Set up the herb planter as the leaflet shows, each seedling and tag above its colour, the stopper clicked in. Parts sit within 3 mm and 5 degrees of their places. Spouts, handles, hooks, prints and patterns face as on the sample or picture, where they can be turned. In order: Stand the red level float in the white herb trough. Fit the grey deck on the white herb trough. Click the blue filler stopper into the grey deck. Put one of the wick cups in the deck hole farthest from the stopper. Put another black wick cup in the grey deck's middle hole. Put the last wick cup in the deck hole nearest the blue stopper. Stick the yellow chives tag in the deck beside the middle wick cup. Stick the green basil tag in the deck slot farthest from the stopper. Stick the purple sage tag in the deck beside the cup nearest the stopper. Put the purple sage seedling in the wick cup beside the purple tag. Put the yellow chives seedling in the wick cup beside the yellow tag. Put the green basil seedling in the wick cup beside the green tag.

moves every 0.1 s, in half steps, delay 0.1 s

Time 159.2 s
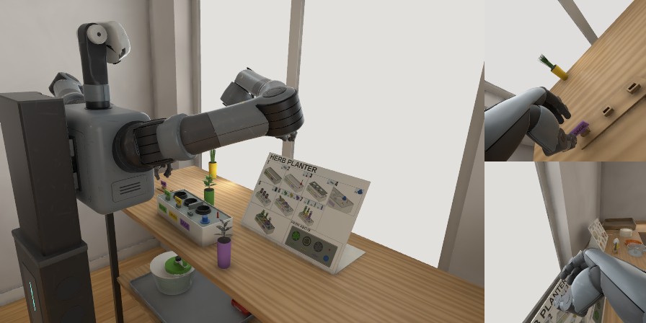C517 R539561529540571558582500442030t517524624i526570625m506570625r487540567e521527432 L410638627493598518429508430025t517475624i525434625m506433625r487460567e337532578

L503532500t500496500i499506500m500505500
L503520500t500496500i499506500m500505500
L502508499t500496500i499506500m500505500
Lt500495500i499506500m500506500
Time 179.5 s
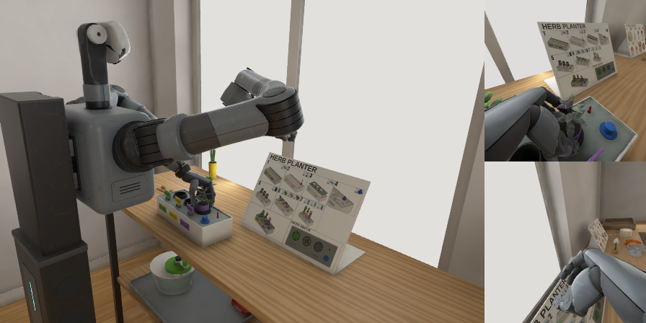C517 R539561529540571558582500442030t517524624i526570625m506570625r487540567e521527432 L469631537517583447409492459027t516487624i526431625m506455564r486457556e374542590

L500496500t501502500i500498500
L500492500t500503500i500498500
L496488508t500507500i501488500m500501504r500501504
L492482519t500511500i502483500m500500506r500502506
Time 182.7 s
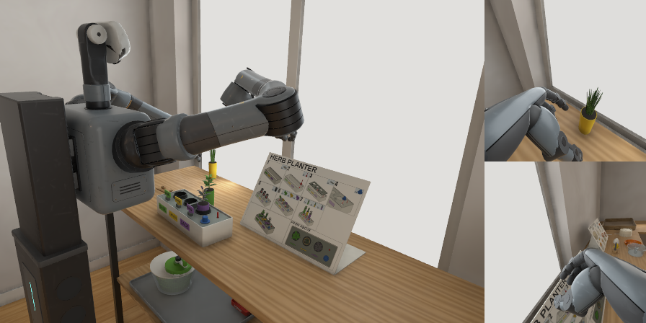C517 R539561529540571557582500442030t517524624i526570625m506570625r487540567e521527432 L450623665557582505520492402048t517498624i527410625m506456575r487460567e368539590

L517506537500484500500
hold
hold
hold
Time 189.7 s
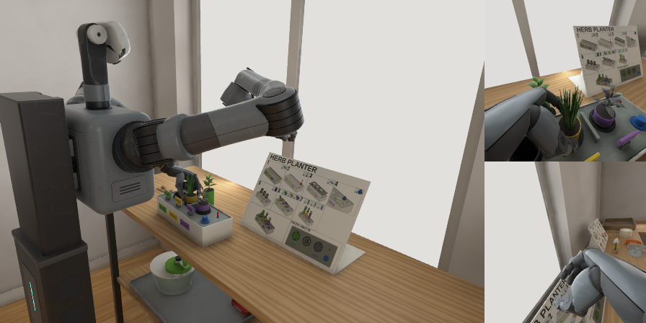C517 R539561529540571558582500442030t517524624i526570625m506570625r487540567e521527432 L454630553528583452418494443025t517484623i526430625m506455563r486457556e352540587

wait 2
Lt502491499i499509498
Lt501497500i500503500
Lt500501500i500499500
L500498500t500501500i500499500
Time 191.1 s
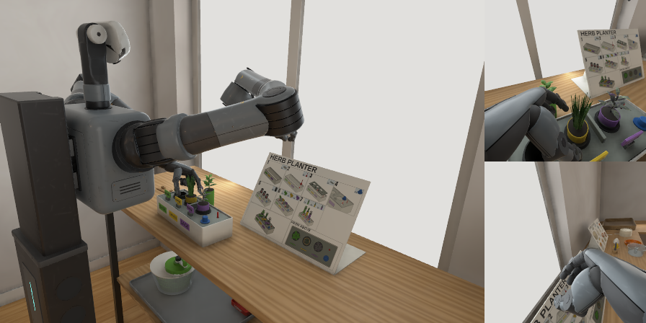C517 R539561529540571558582500442030t517524624i526570625m506570625r487540567e521527432 L450624560529583452419494442049t517499624i527411625m506455570r487459563e349527583

L465492564497474500500e447498476
L472502567497470500500e432536480
L487508564498468501500e457540491
L515504557500466503500
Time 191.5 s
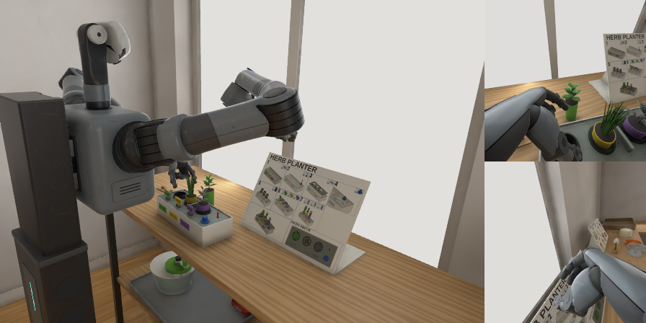C517 R538561529540571558582500442030t517524624i526570625m506570625r487540567e521527432 L444623574537582457432493427048t517498624i527410625m506456574r487460567e339530579

L545502546500466503500
L566502534500470500500
L562500522500476500500
L541498513500482500500
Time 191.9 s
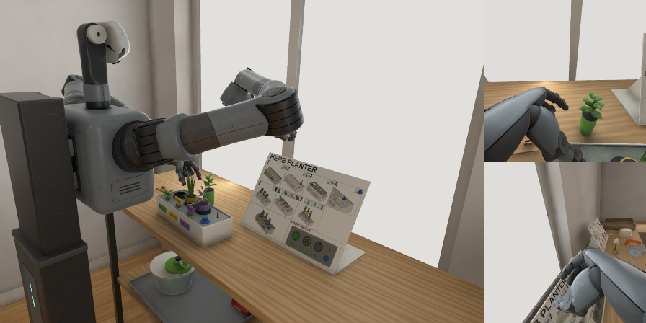C517 R539561529540571558582500442030t517524624i526570625m506570625r487540567e521527432 L454624583546582466450492414048t517497624i527410625m506456574r487460567e347535584

L521498506502490499500
hold
hold
hold
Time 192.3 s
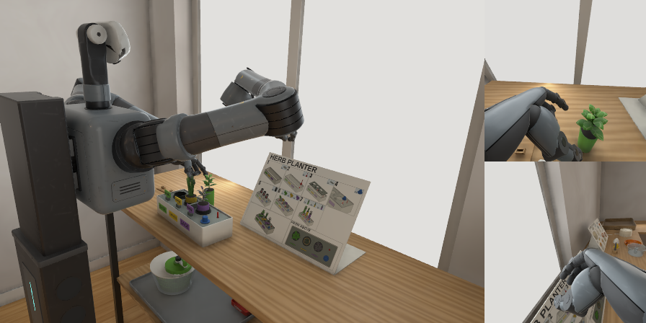C517 R538561529541571558582500442030t517524624i526570625m506570625r487540567e521527432 L458623584548582469456493411048t517497624i527410625m506456574r487460567e349536585

L509508492t500499500
L518518488t500495500i500503500
L524524486
L527528483t500496500
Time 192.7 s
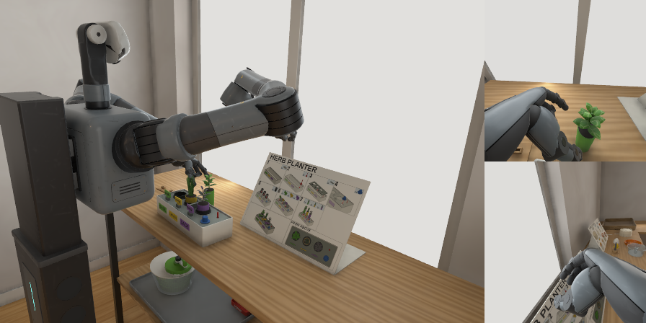C517 R538561529540571558582500442030t517524624i526570625m506570625r487540567e521527432 L461626583548582469455493411044t517495624i527411625m506456574r487460567e353539587

L529528482t500496500i500503500
L529528482i500503500
L523524484t500497500i500503500
L518518488t500497500i500503500e528512506
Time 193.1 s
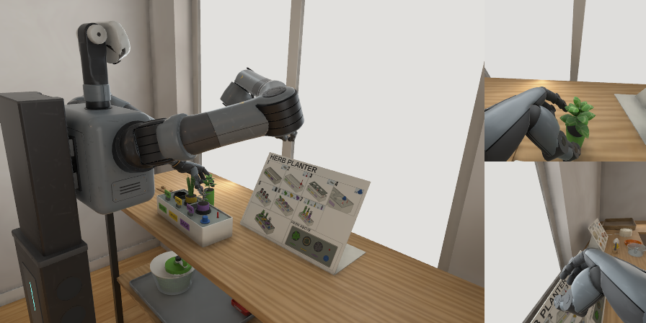C517 R539561529540571558582500442030t517524624i526570625m506570625r487540567e521527432 L467632579548582469455493411038t517491624i527415625m506456574r487460567e361544590

L511510494i500503500
Lt500497500i500504500
Li500504500
Lt500497500i500504500
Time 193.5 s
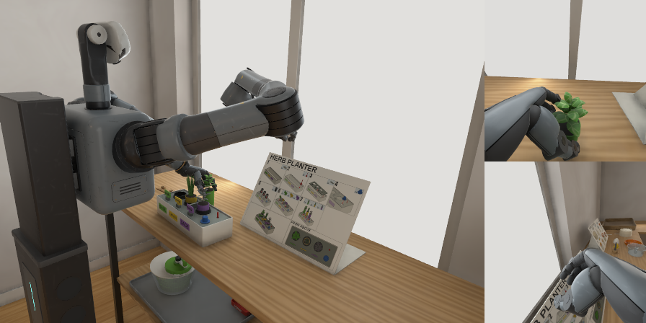C517 R539561529540571558582500442030t517524624i526570625m506570625r487540567e521527432 L469634578548582470455493411033t517488624i527419625m506456574r487460567e363545590

Lt500497500i500505500
L500500500498500501500t500497500i500505500
Lt500497500i500506500
Lt500496500i500506500
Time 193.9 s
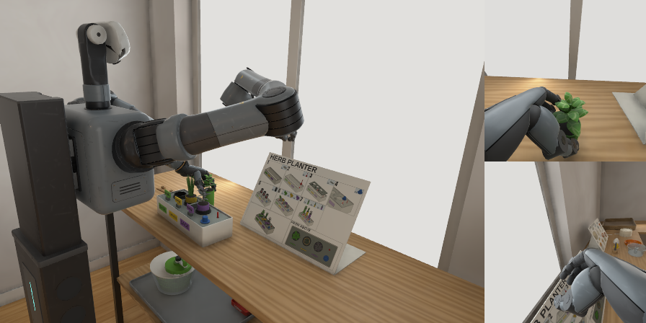C517 R539561529540571558582500442030t517524624i526570625m506570625r487540567e521527432 L469634578547582469456492411027t517485624i526425625m506456574r487460567e363544590

Lt500496500i500507500
Lt500499500i500504499
Lt500495499i499507498m500500499r500500499
Lt500490498i499509497m500500497r500500497
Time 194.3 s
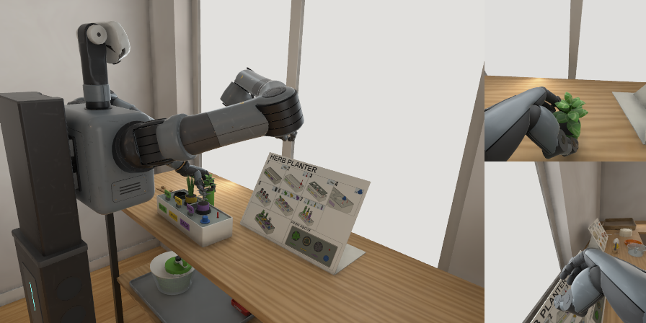C517 R539561529540571558582500442030t517524624i526570625m506570625r487540567e521527432 L469634578547582469456492411025t517484624i526429625m506456574r487460567e363544590

Lt501488499i499510498
Li499510498m500500497r500500497
Lt502489499m500500497r500500497
Lm500500497r500500497
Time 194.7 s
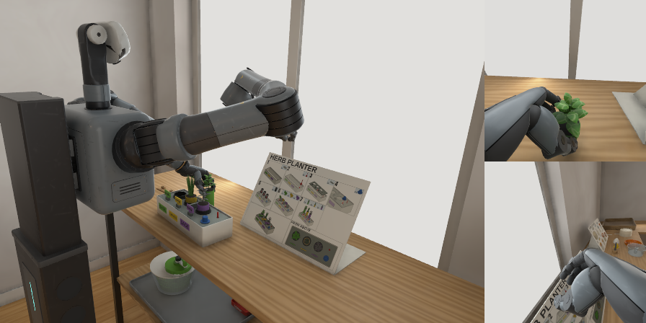C517 R539561529540571558582500442030t517524624i526570625m506570625r487540567e521527432 L469634578547582469456492411023t516482624i526429625m506456571r487459563e363544590

Lm500500497r500500497
L500498500
L499482498m500500497r500499497
L496464498
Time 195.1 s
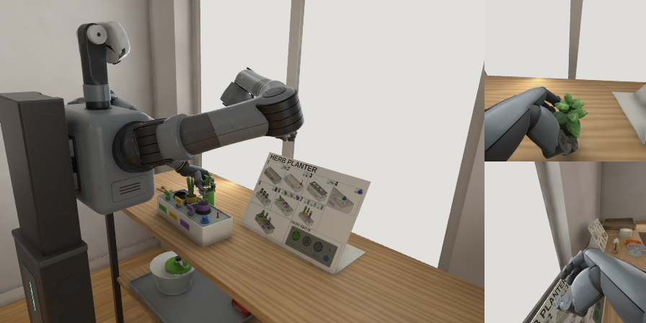C517 R539561529540571558582500442030t517524624i526570625m506570625r487540567e521527432 L468633578547583469456492411023t516482624i526429625m506456567r487459560e363544590

L490440498499502498500m500500497r500499498
L482422494499504498500
L464414488500508500500m500499498r500499499
L446416484498512501500
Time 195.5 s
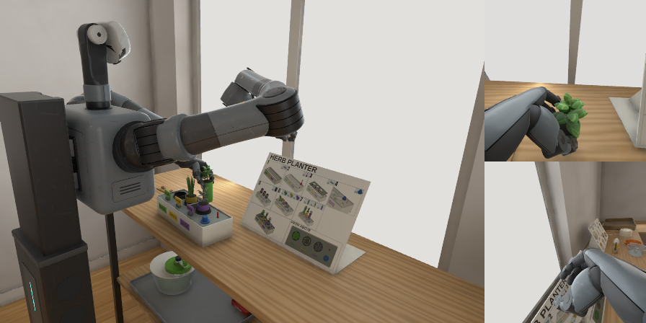C517 R539561529540571558582500442030t517524624i526570625m506570625r487540567e521527432 L466620577547582468454492412023t516482624i526429625m506456564r487458557e354535586

L427434479497516500500
L412458473496518498500
L411484472496518498500
L422502476496518498500
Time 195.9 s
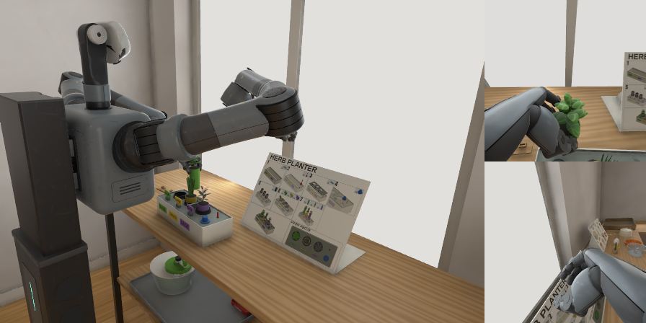C517 R539561529540571558582500442030t517524624i526570625m506570625r487540567e521527432 L449608572543581462444491417023t516482624i526429625m506455563r486457557e332530574

L450516486497512500500
L478524495
L495520497498502501500
hold
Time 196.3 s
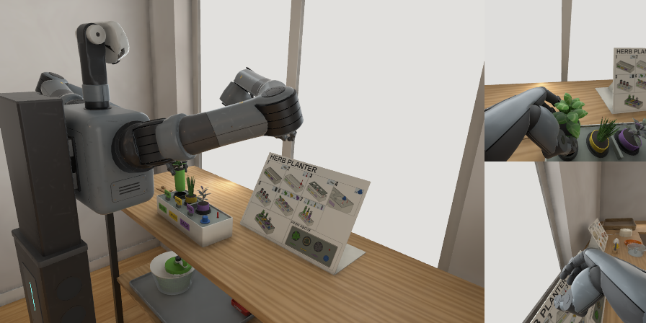C517 R538561529540571558582500442030t517524624i526570625m506570625r487540567e521527432 L440611569541581458439490422023t516482624i526429625m506455563r486457557e326531570

hold
hold
hold
hold
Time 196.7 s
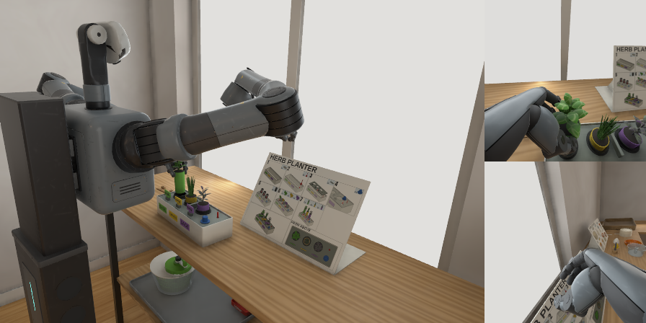C517 R538561529541571558582500442030t517524624i526570625m506570625r487540567e521527432 L440611569541581457438490422023t516482624i526429625m506455563r486457557e327531570

L503512500503500503500
L506524501502500506500t503489498
L503534500
L500538500501500502500
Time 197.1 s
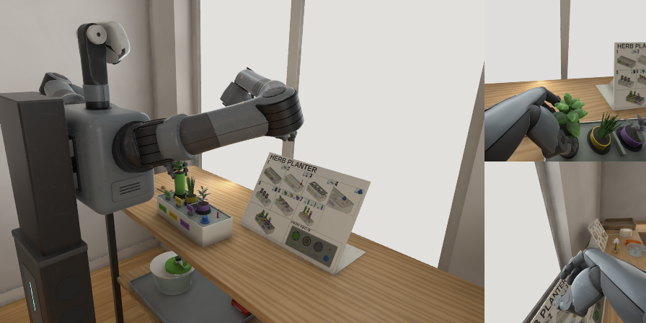C517 R539561529540571558582500442030t517524624i526570625m506570625r487540567e521527432 L441615569539582458439489422023t517482624i526429625m506455563r486457557e330531573

L500540500
L500540500
L500540500e526506520
L500538500
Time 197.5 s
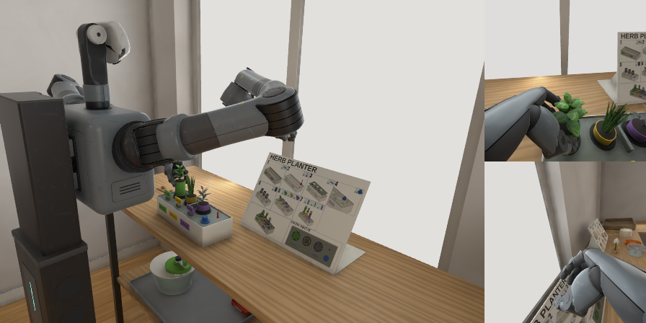C517 R538561529540571558582500442030t517524624i526570625m506570625r487540567e521527432 L441624569538582458439489422023t517482623i526429625m506455563r486457557e335533577

L500530500
L500524500
L500516500
L500510500
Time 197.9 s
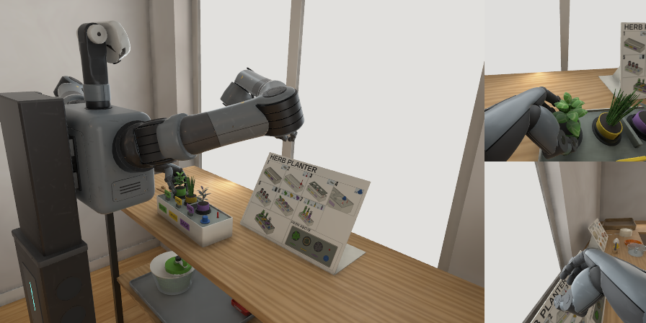C517 R539561529540571558582500442030t517524624i526570625m506570625r487540567e521527432 L441630569538582458439489422023t517482623i526429625m506455563r486457557e338535580

L499506498
hold
hold
hold
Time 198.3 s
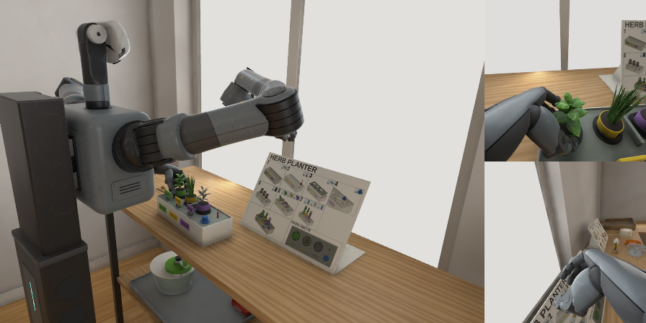C517 R539561529540571558582500442030t517524624i526570625m506570625r487540567e521527432 L441631569539583459439489422024t517482623i526429625m506455563r486457557e338536580

L500500500t501495499i500505499
Lt499500500i500501500
L500500500t500501500i500499500
Lt500501500i500498500
L500496500t500502500i500498500
L498492501t500502500i500497500
L493488508t501508500i501491500m500501504r500501504
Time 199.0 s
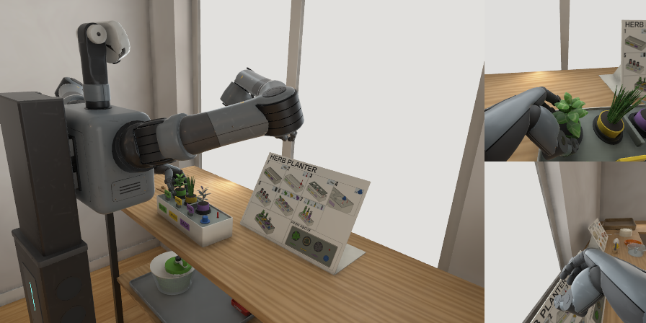C517 R539561529540571558582500442030t517524624i526570625m506570625r487540567e521527432 L441630569538583459439489422028t517485623i526427625m506455563r486457557e337535579

L486482514t500512500i501486500m500500506r500502506
L473474524t500509500m500499507r500502507
L465466530500498500500t500504500m500500506r500501505
L469468535502486499500m500501505r500500504
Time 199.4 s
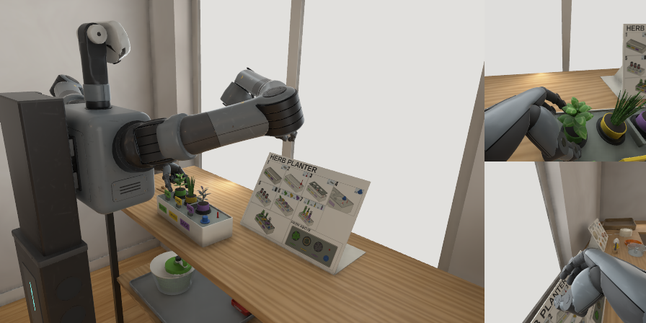C517 R539561529540571558582500442030t517524624i526570625m506570625r487540567e521527432 L436626573538583459439489421045t517495624i527413625m506455570r487460563e330532574

L476478534502474496500m500501504
L480484532502468496500
L484484534503464495500
L485482533505464496500
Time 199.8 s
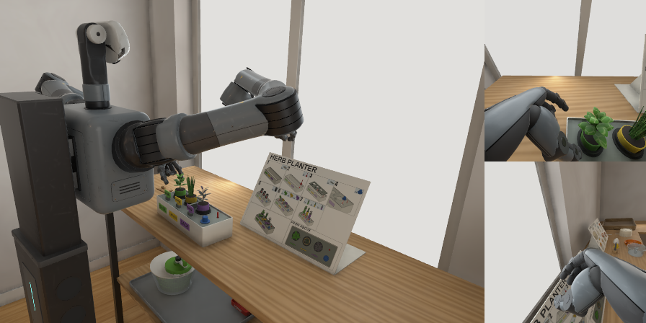C517 R539561529540571558582500442030t517524624i526570625m506570625r487540567e521527432 L431621581547582468455491411045t517496624i527412625m506456575r487460566e324531568

L485480533505464496500
L484480534503464495500
L484480534503464495500
L484478534503464495500
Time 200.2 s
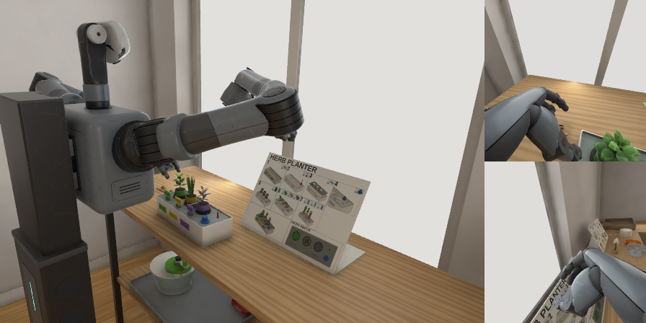C517 R538561529540571558582500442030t517524624i526570625m506570625r487540567e521527432 L428617589557581485480496402045t517496624i527412625m506456575r487459566e321530565

L484478534503466495500
L484480534502466496500
L484480534503464497500
L485480533505464496500
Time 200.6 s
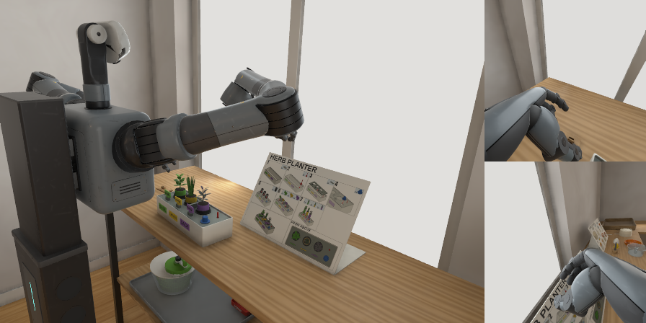C517 R538561529540571558582500442030t517524624i526570625m506570625r487540567e521527432 L425612596562579502506498400045t517496624i527412625m506456575r487459566e321530564

L486480534503464495500
L486480534503464495500
L486480534505466496500
L485482533503466497500
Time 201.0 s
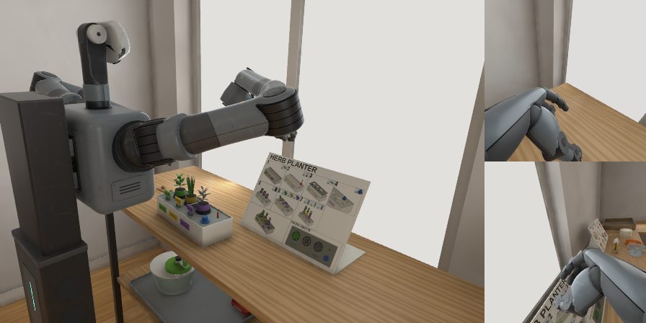C517 R539561529540571558582500442030t517524624i526570625m506570625r487540567e521527432 L422608604562576521532500405045t517496624i527412625m506456575r487459566e324529567

L487482531502464496500
L488482533503464495500
L490484532503466495500
L488486530503466495500e534492524
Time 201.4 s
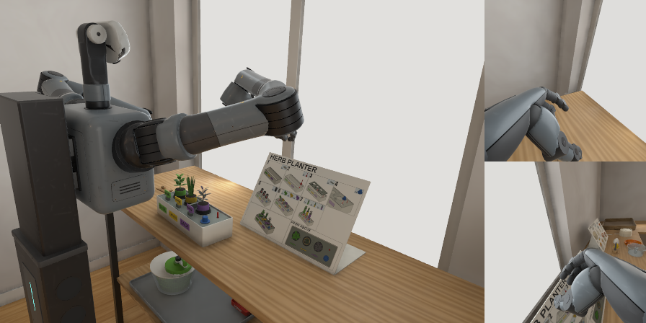C517 R539561529540571558582500442030t517524624i526570625m506570625r487540567e521527432 L418604612556573538555500417045t517496624i527412625m506456575r487459566e329529571

L490488526503468497500
L494492521503476497500
L496498514502484499500
L495500507500492500500
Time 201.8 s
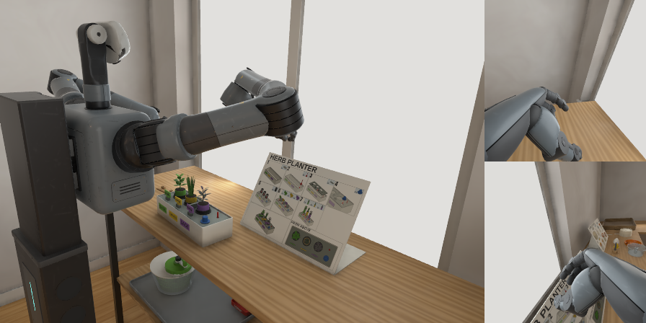C517 R539561529540571558582500442030t517524624i526570625m506570625r487540567e521527432 L416601618549571550571500430045t517496624i527412625m506456575r487459566e335528575

L498500501500496500500
hold
hold
hold
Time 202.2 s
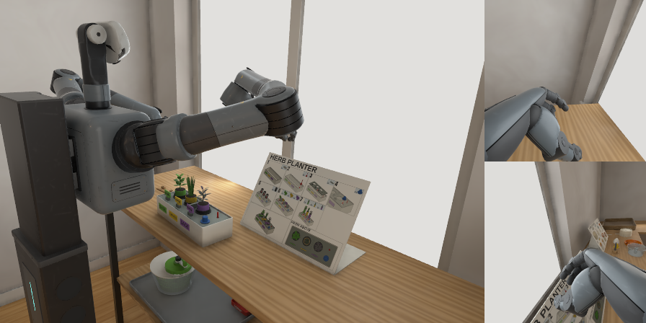C517 R538561529540571558582500442030t517524624i526570625m506570625r487540567e521527432 L416601618548571552573500432045t517496624i527412625m506456575r487459566e335527576

hold
hold
hold
hold
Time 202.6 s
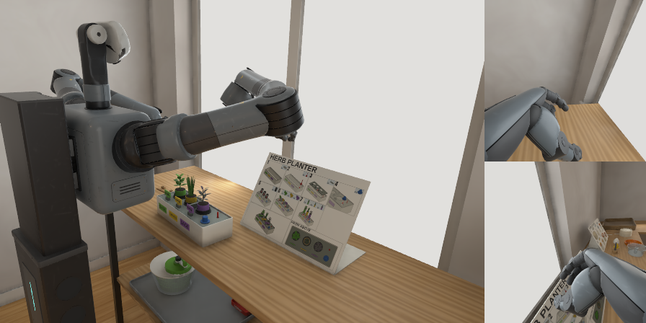C517 R539561529540571558582500442030t517524624i526570625m506570625r487540567e521527432 L416601618548571552573500432045t517496624i527412625m506456575r487459566e335527576

hold
hold
hold
hold
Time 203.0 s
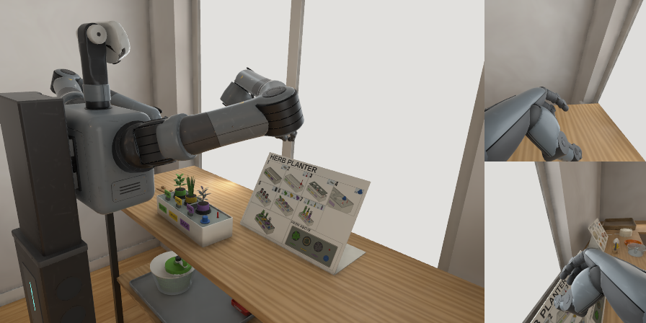C517 R539561529540571558582500442030t517524624i526570625m506570625r487540567e521527432 L416601618548571552573500432045t517496624i527412625m506456575r487459566e335527576

done
